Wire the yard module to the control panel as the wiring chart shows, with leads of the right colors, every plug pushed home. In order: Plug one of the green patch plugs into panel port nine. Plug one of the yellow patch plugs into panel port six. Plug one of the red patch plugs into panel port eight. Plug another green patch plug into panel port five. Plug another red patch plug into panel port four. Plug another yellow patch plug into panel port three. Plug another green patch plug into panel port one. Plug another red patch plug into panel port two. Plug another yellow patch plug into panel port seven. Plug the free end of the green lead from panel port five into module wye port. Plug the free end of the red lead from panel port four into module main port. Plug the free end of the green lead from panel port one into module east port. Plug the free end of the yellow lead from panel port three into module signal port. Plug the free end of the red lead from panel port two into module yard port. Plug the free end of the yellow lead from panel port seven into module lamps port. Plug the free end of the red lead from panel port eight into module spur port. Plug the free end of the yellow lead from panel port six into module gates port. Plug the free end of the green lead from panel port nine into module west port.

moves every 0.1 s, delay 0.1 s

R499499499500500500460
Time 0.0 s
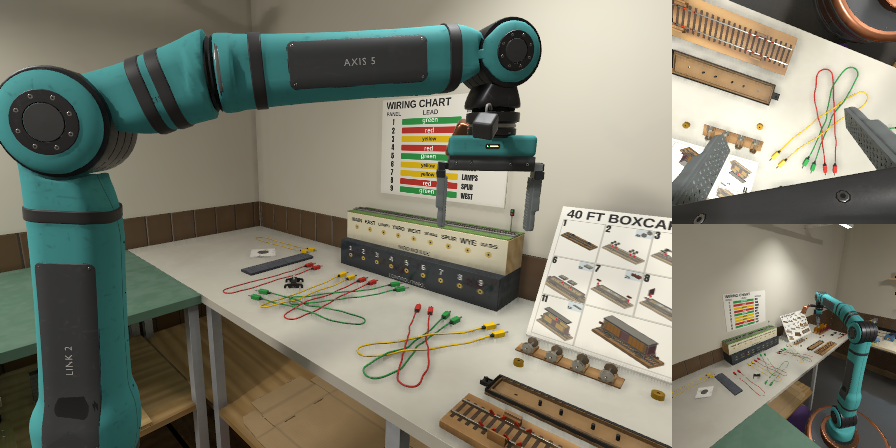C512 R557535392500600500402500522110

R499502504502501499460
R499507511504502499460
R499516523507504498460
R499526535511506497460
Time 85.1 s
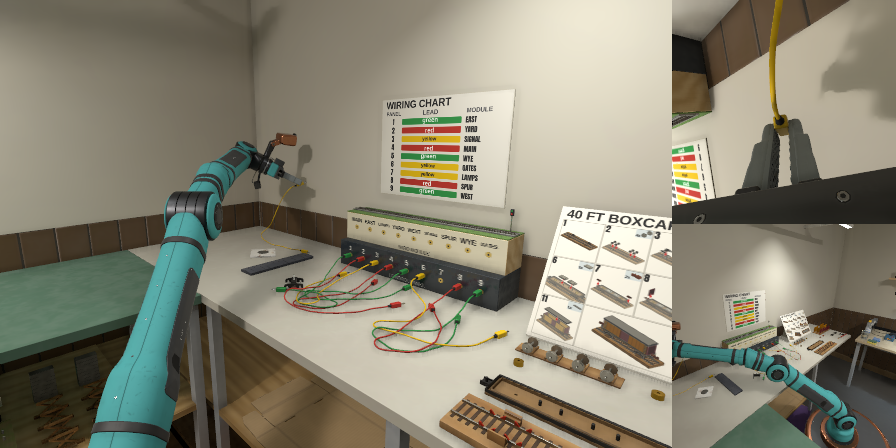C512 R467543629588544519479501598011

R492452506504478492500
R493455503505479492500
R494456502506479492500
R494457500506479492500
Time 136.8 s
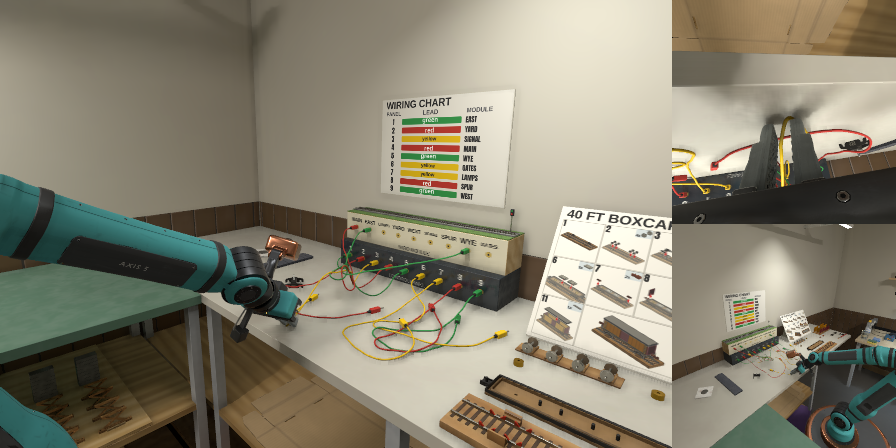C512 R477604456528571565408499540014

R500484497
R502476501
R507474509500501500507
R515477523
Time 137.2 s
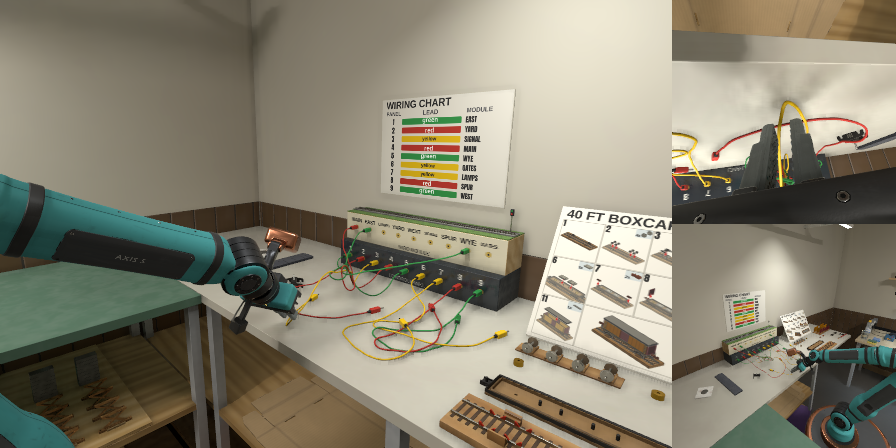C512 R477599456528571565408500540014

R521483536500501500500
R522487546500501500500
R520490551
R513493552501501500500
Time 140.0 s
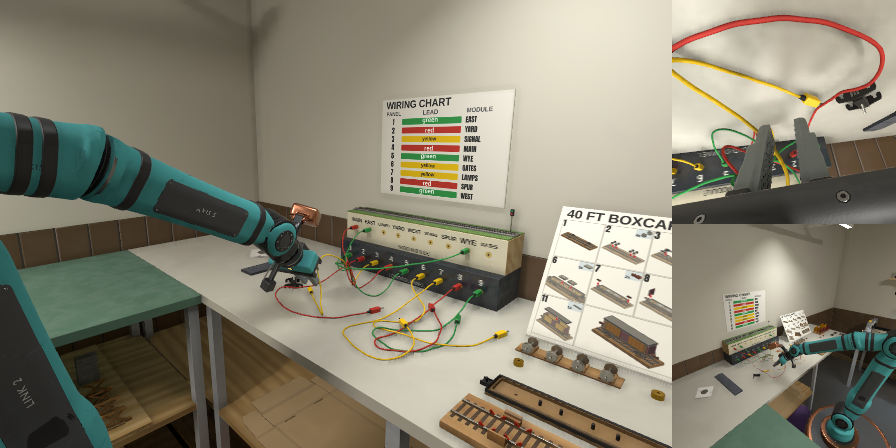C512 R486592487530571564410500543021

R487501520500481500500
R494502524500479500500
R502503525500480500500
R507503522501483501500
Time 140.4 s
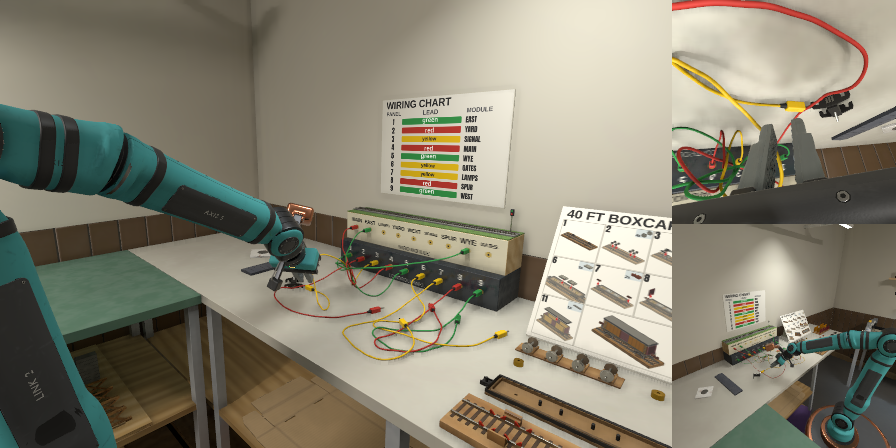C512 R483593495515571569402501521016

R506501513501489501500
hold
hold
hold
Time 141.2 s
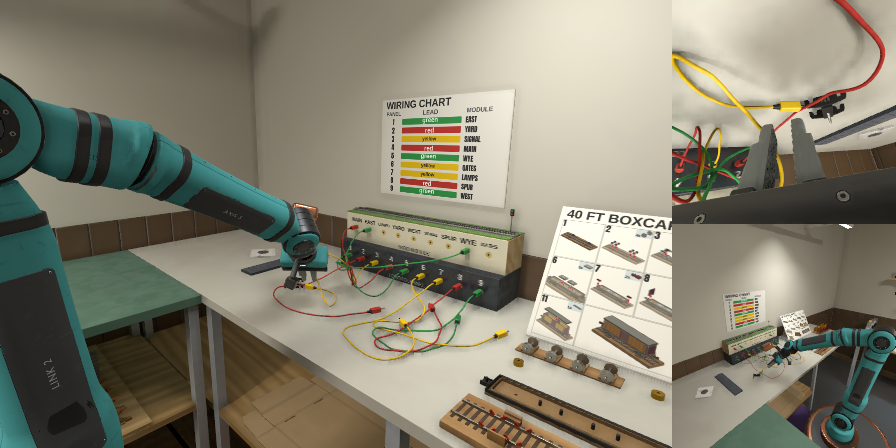C512 R484594498503572569400500504016

R490492492490479499500
R490493500490479499500
R491494508491479498500
R492494512491479498500
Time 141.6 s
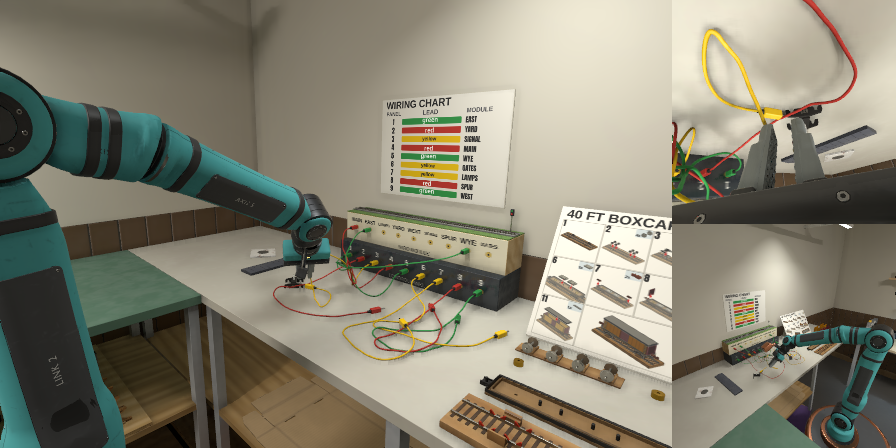C512 R481591496488580559402500479016

R494495514491478497500
R497496514491478497500
R500498515491479496508
R503500515492479496500
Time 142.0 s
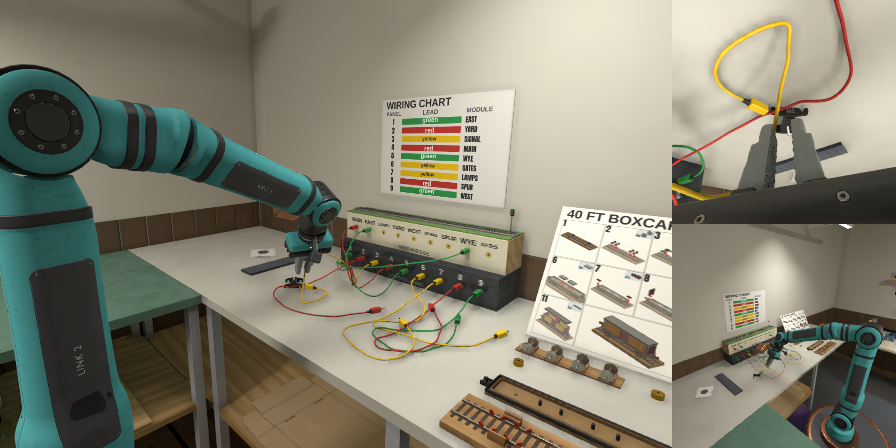C512 R479590502477586545411500454019

R505501514492479495500
R506502513493480495500
R507502512494482495500
R505501508496488497500
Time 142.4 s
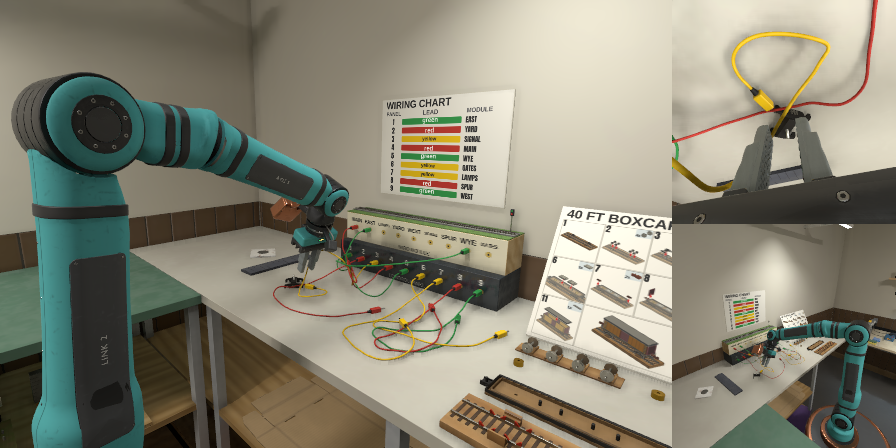C512 R481591507473591530426500432024

hold
hold
hold
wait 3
R498498500
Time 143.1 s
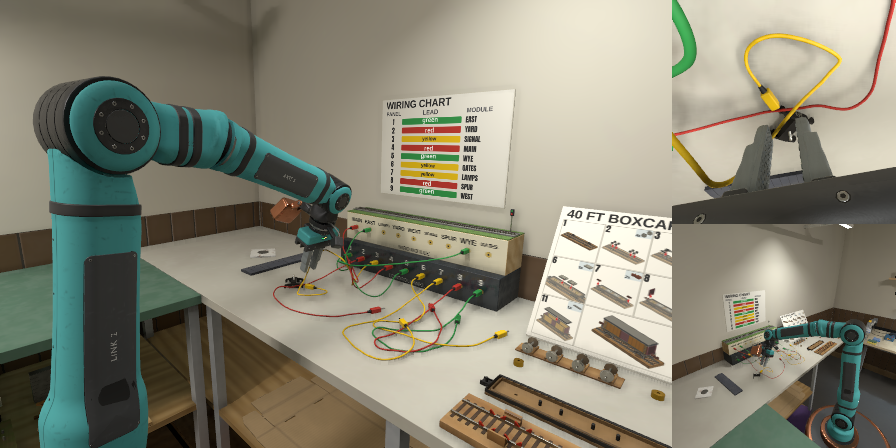C512 R482591509472593525432499427024

hold
hold
hold
R501492492500499499490
R503483485500497499500
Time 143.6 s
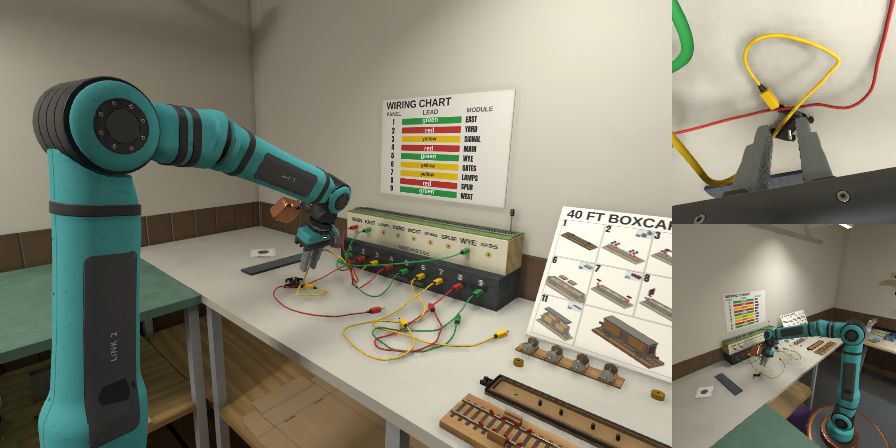C512 R482591509472593525432499427024

R506469479499495498500
R507460480499493498506
R505461487498493498500
R502469495499495499500
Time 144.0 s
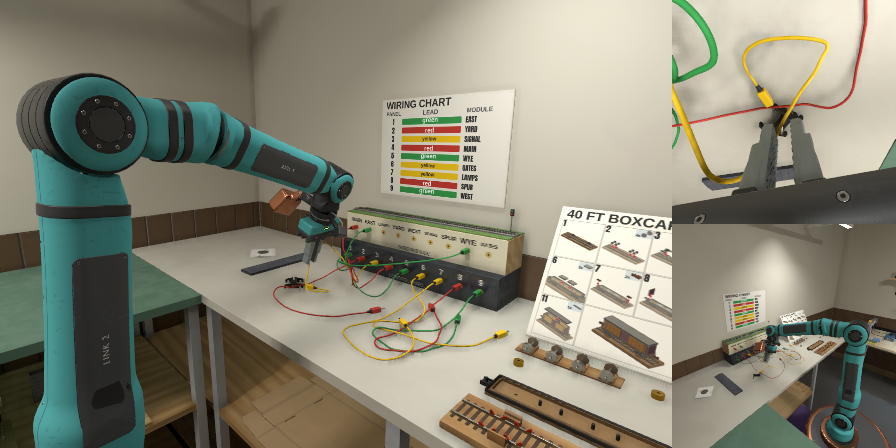C512 R484582503473593523436500423020

R500482500499497499500
hold
R499497500
hold
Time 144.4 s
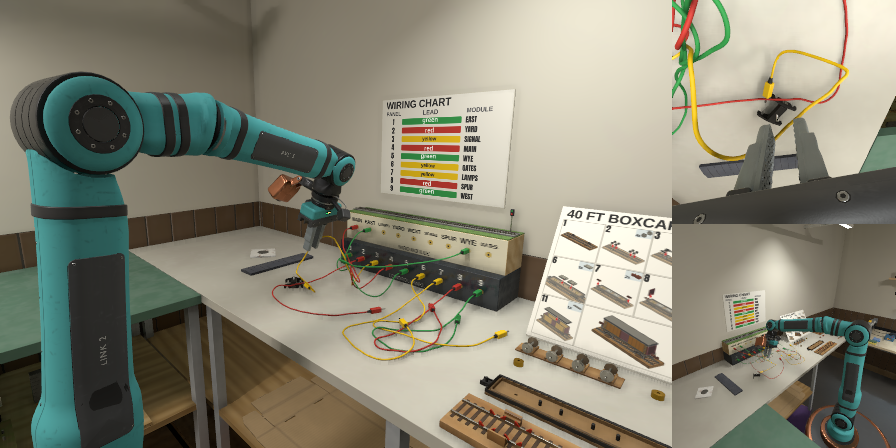C512 R485574502473594521439500420020

hold
hold
hold
hold
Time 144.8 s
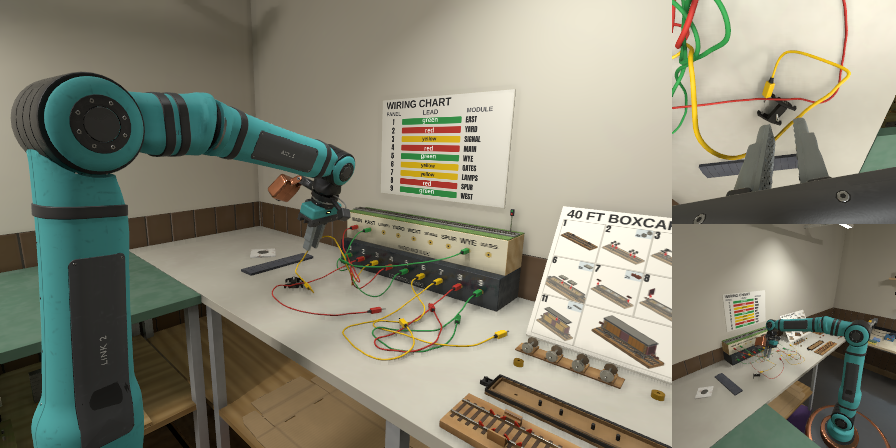C512 R485574502473594521440500420020

hold
hold
hold
hold
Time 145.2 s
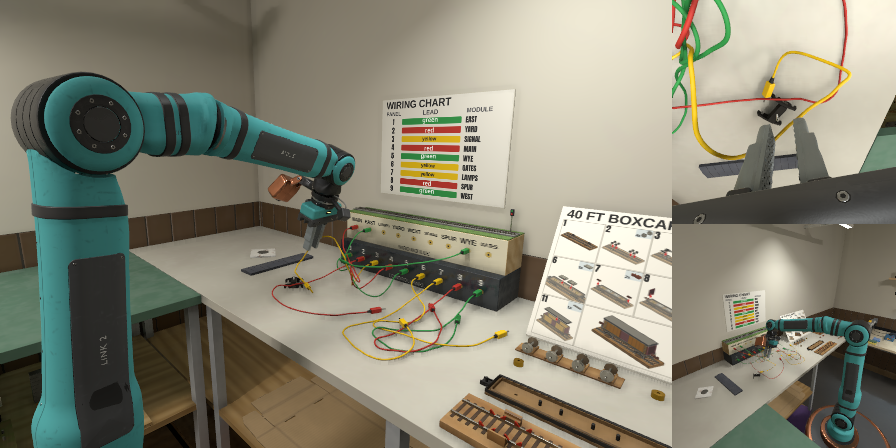C512 R485574502473594521440500420020

hold
hold
hold
hold
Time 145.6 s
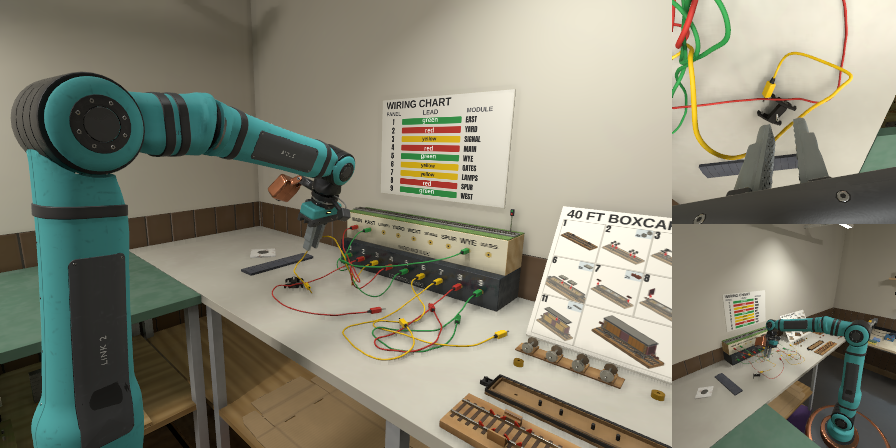C512 R485574502473594521440500420020

hold
hold
hold
hold
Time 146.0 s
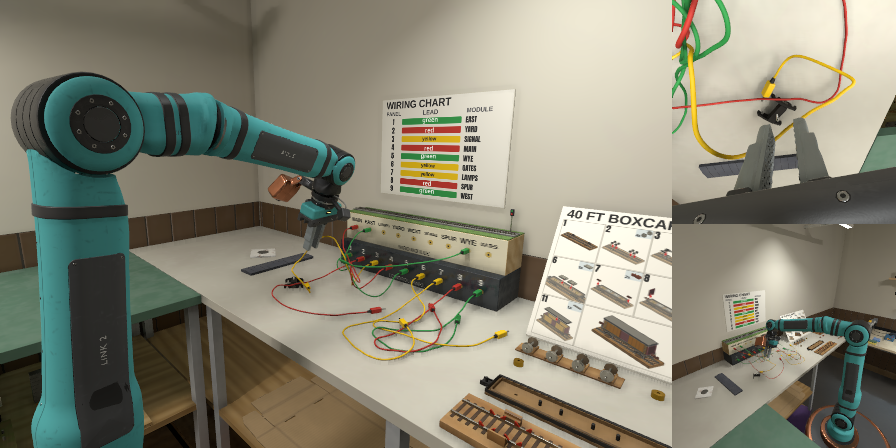C512 R485574502473594521439500420020

hold
hold
R504499493500504500494
R510500485499509499500
R516502476499514499500
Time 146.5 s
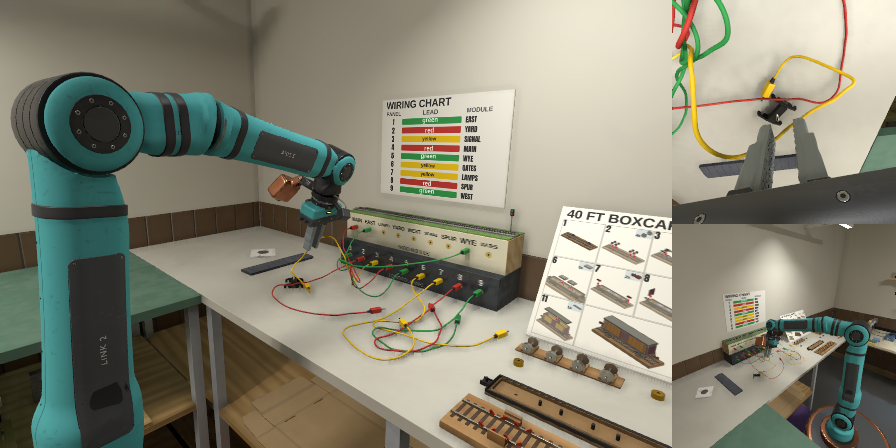C512 R485574502473594521439500421013

R519504471498517498500
R518506468498519498500
R515509466498519498500
R510511465498520498500
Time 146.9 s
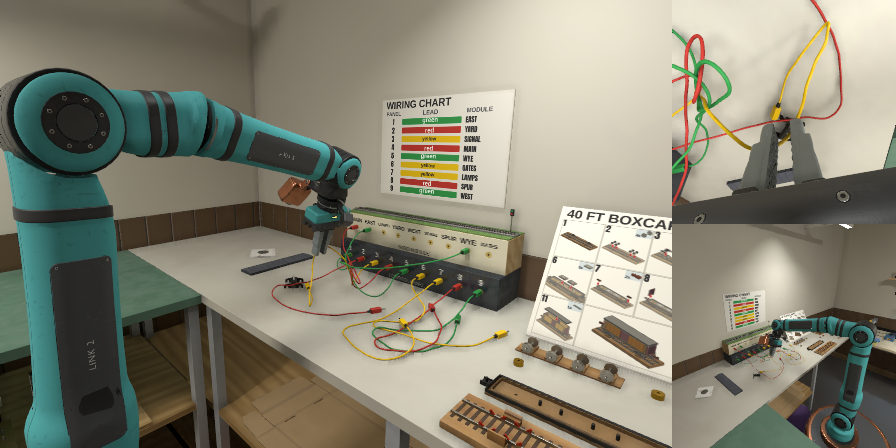C512 R492576492479595524424499435014

R506514464498520498500
R503515464497520498500
R501516464497519498500
R500513469498516498500
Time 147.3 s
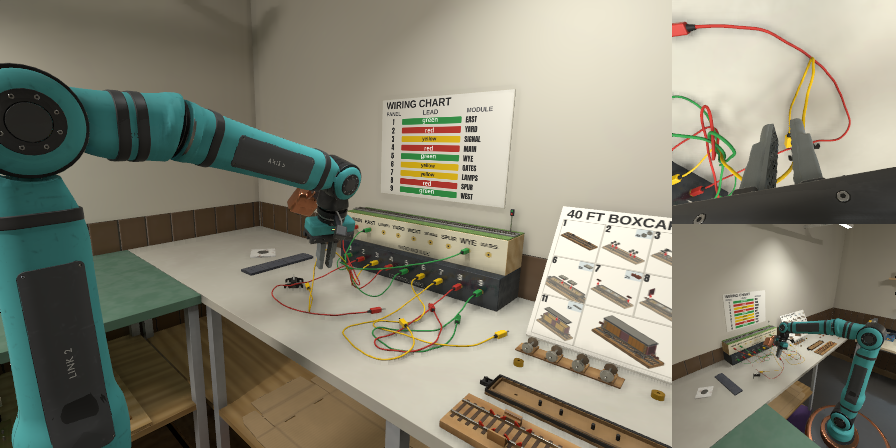C512 R495581480487596525410499456014

R499510477498512499500
R500505486499506499500
hold
hold
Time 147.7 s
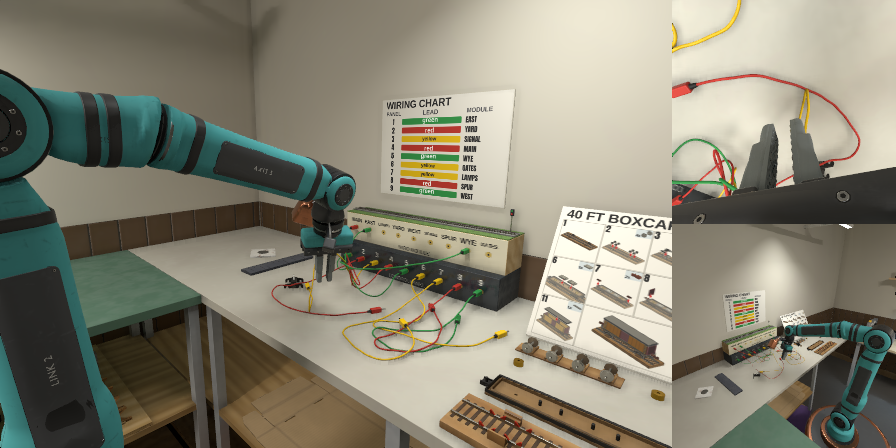C512 R495585471492597525404500471014

hold
R490495498501502500500
R479491498503503501500
R463486502505505501500
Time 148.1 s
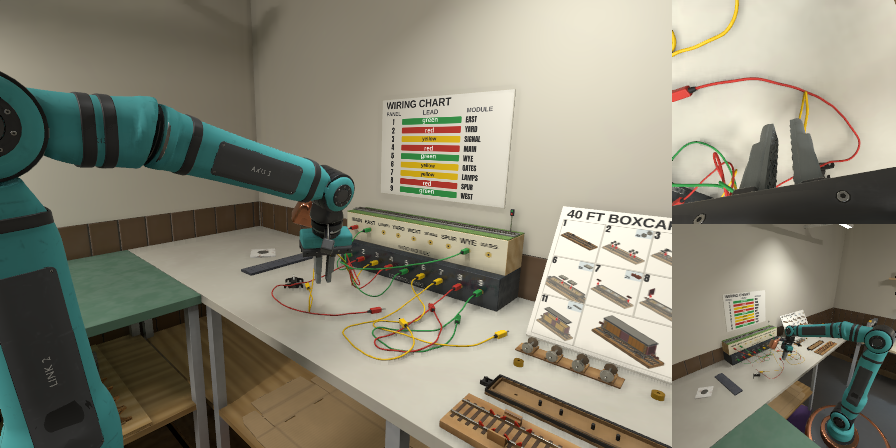C512 R493585470492596525404500472014

R454485510507507501500
R452487527508509502500
R458491543509509502500
R471499557509509502500
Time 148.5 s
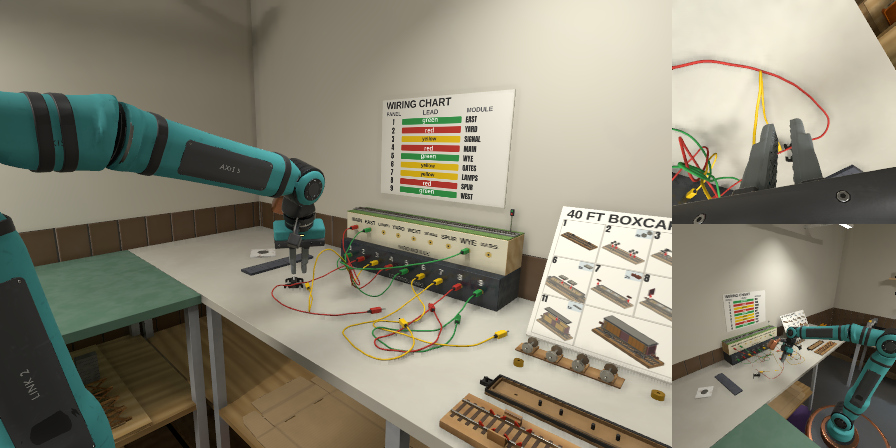C512 R478580476494594534402500481014

R483505563509509502515
R497510565509509502500
R506514563509508501500
R512523553508506500500
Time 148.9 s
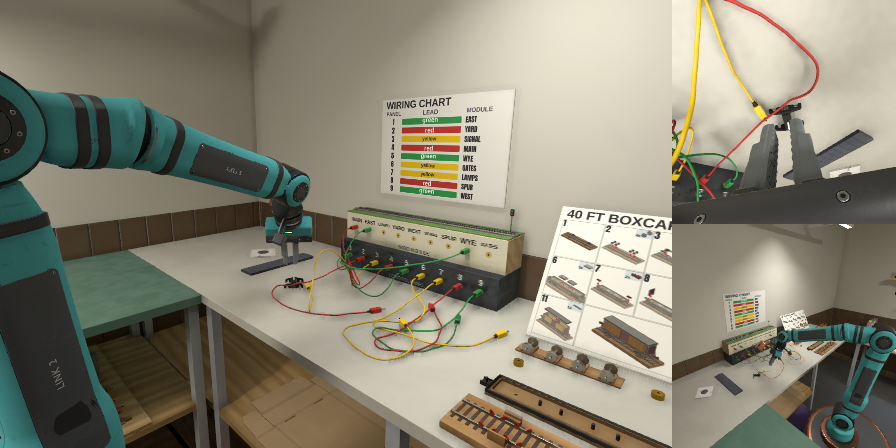C512 R473582498497590544400500493014

R514529539506505500500
R512530522504503500500
R509525510
R505515502
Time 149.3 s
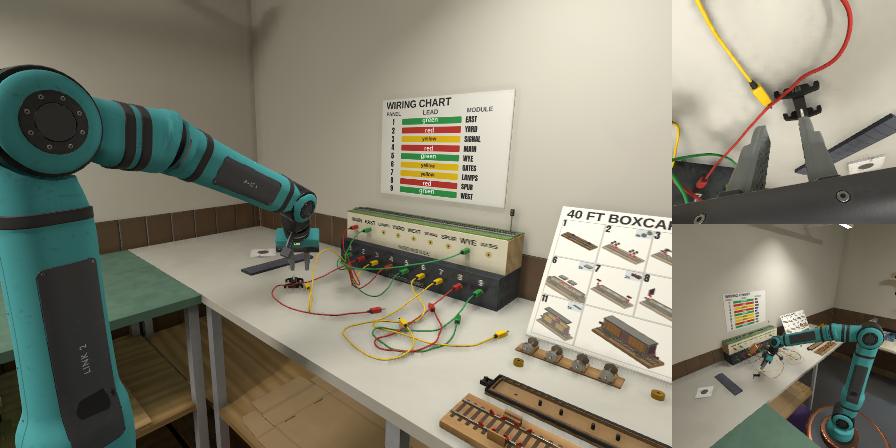C512 R477592511499587549400500498029

hold
hold
R500499500
hold
hold
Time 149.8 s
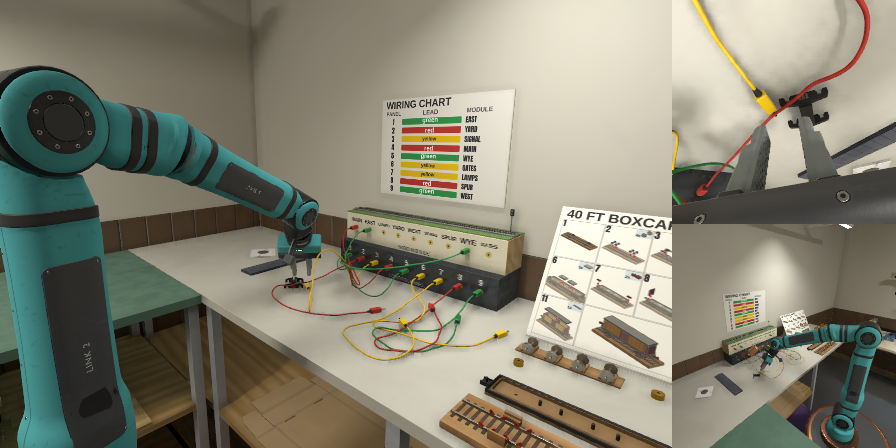C512 R478595512499587550400500498029

hold
R504504499500497500497
R508510498500494500500
R510516498500492500500
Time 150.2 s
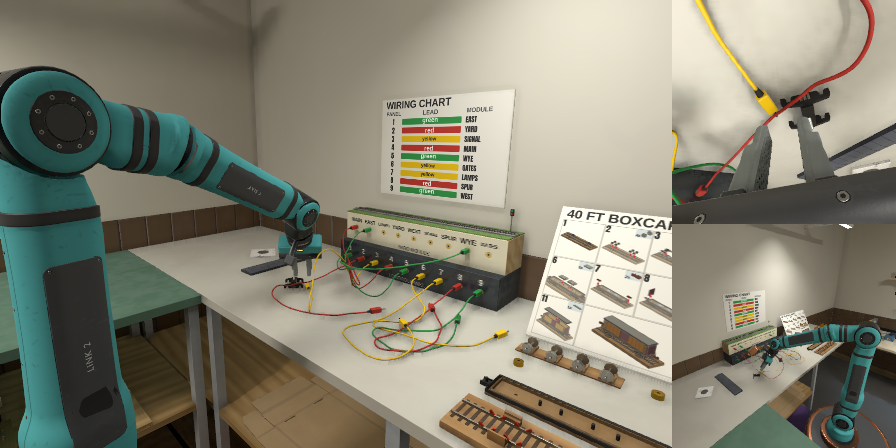C512 R479596512498587550400500496026

R509518498501493500500
R506517499
R504514499
R501509499
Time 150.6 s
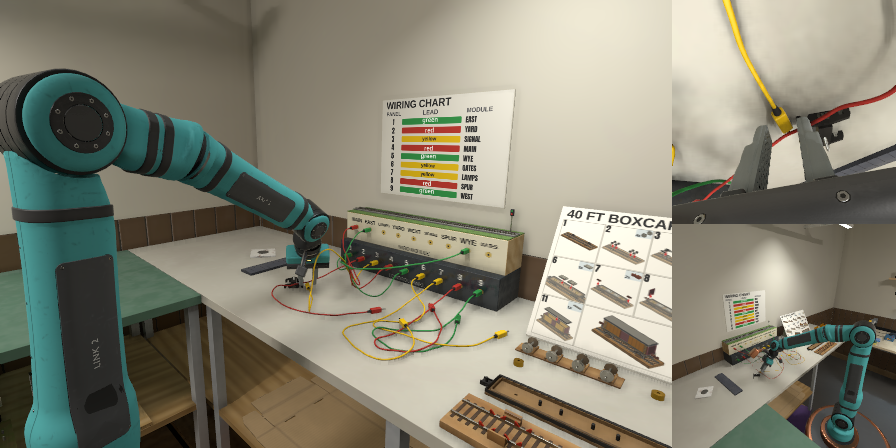C512 R482603511494586550401500489026

hold
hold
hold
R500499500500500500474
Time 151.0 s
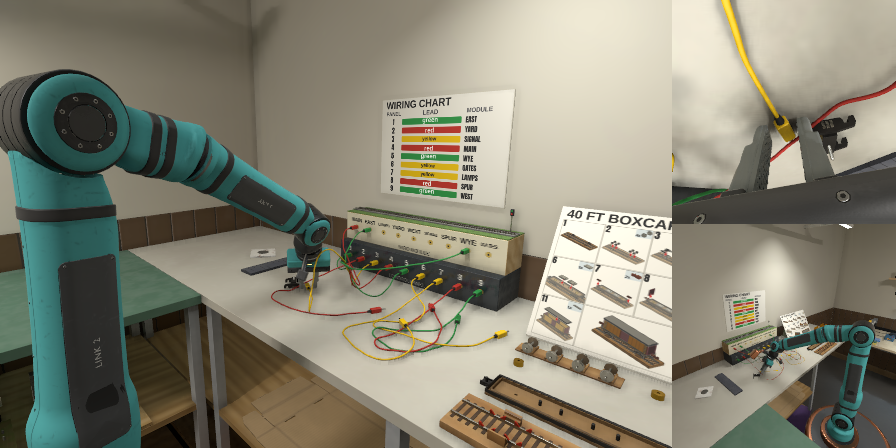C512 R482604511494586550401500489025

hold
hold
R499499499
hold
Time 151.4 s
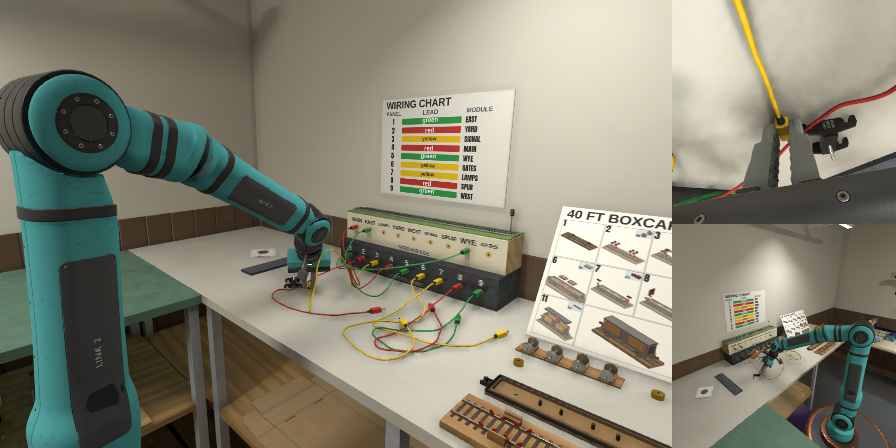C512 R483605511494586550401500489011

hold
hold
R500498491
R500495483
R496487481
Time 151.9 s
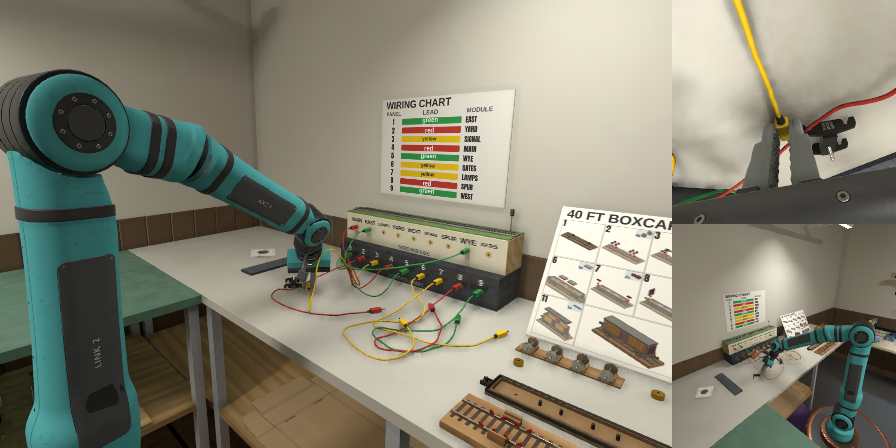C512 R483605510494586550401500489011

R491477484
R486464488499502500500
R483453489500504500500
R483444488500508500500
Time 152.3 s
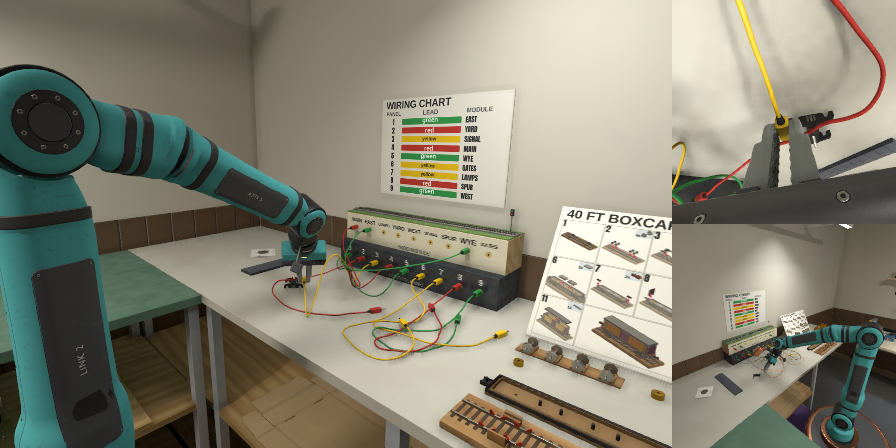C512 R479596505495587550400500490011

R486439486501511500500
R496439480501514500500
R508443473501515500500
R523453465500515500500
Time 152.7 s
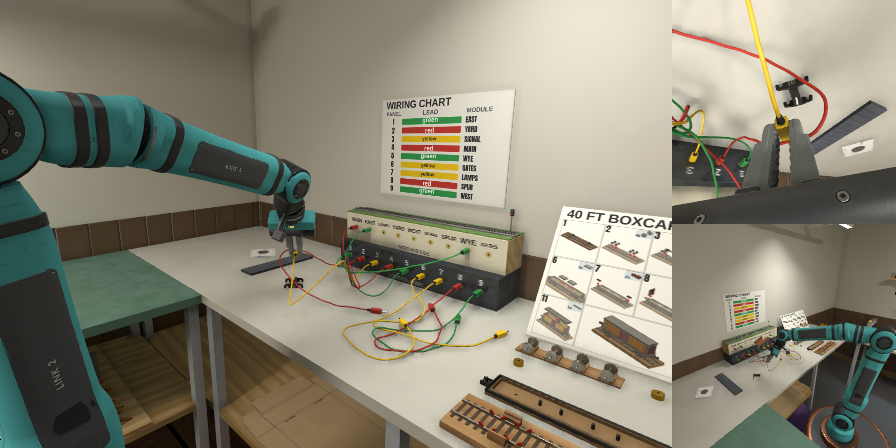C512 R476575499502586551400500504011

R536463461500515499500
R547473464500515499500
R555481469500515499500
R561489482500515499500
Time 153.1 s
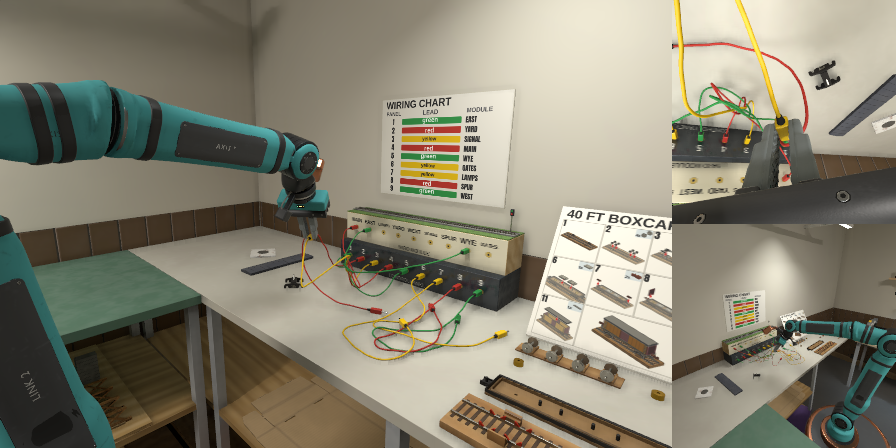C512 R489562486511586550403499523011

R566496494500515499500
R567502506500515499500
R567506513500514499500
R565508517500513499500
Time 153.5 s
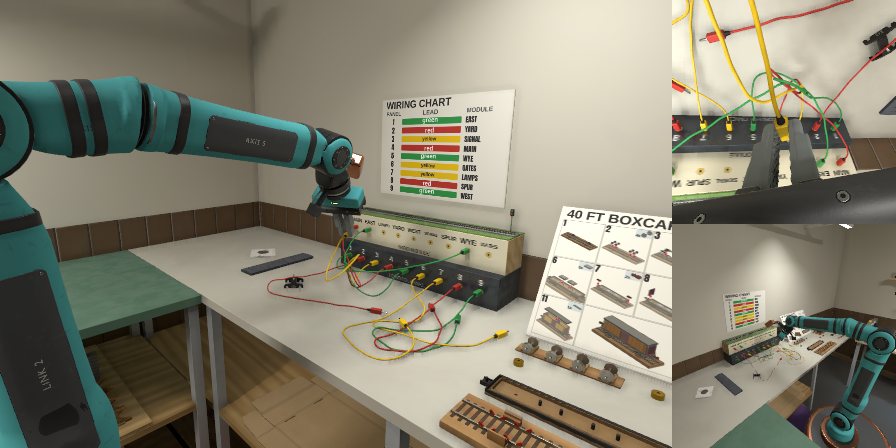C512 R512560484520586547409499540011

R564509519500513499500
R563511522501514499500
R561513526501514498500
R557516531501514498500
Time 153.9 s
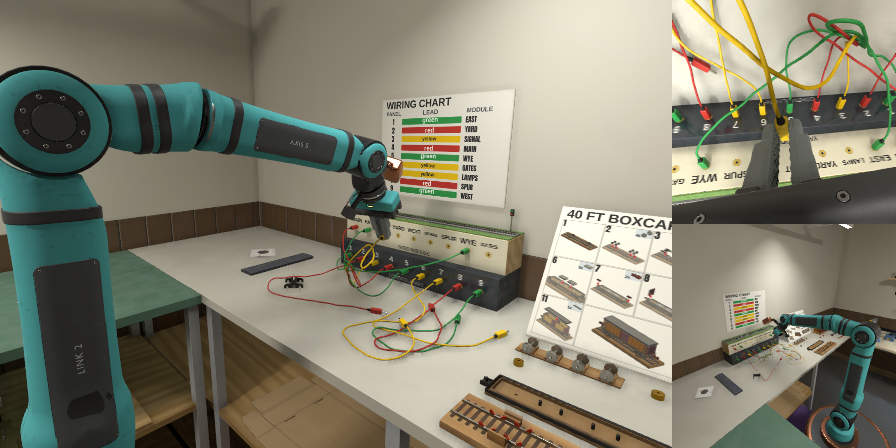C512 R535564491528586543417499555011

R553518535500513498500
R547519537500512499500
R541519536501511499500
R531514530501507499500
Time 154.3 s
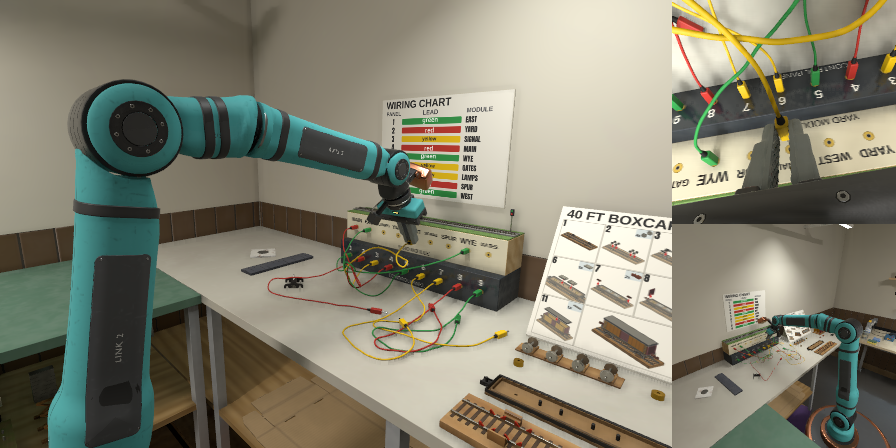C512 R554570504535585538427500568011

R522509522
R511503512
R504501505
hold
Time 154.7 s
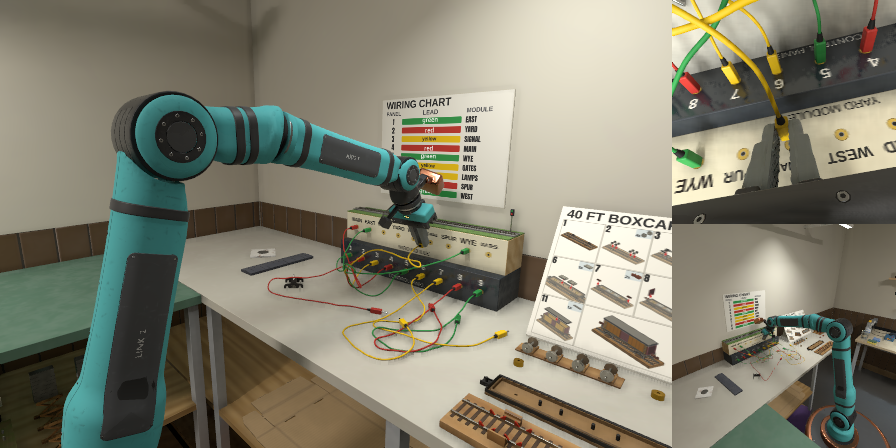C512 R562574511538585537430500571011

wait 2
R500498500
R501498502
R503498503
R503498504
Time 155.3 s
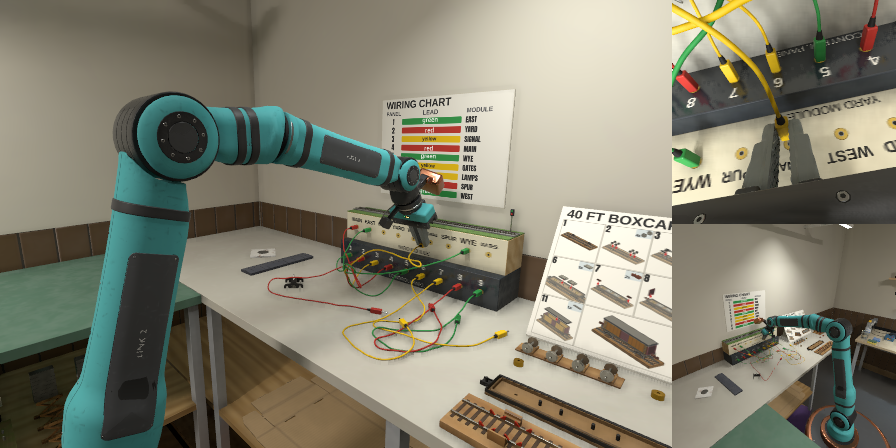C512 R562574512538585537430500571011

R504498503
R503499503
R504499504
R504499504500501500500
